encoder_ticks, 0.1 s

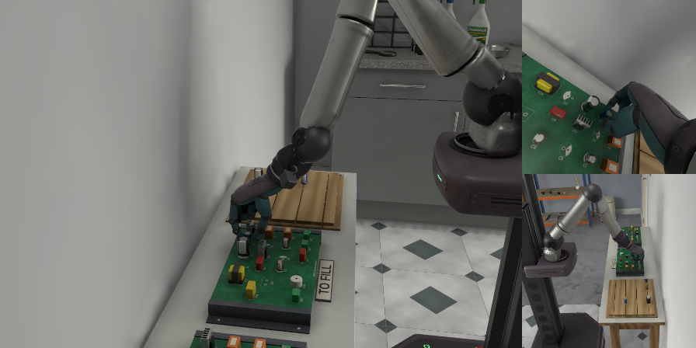R joints -5 45 21 113 58 -29 -48, 536 164 37, 4 1 -100, 100 -1 4, 8, tips 15 31 123, 16 64 125, 6 45 63, -10 43 56, -22 42 51. Torso joints 643. Base. Camera 347 1111 586, 15 -91 -39, -99 -17 -1
1992,2562,2291,3331,2709,1715,1507,8,15,31,123,16,64,125,6,45,63,-10,43,56,-22,42,51,643,0,0,2048

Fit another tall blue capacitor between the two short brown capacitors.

1993,2540,2288,3339,2717,1726,1495,8,15,31,123,16,64,125,6,45,63,-10,43,56,-21,42,51,643,0,0,2048
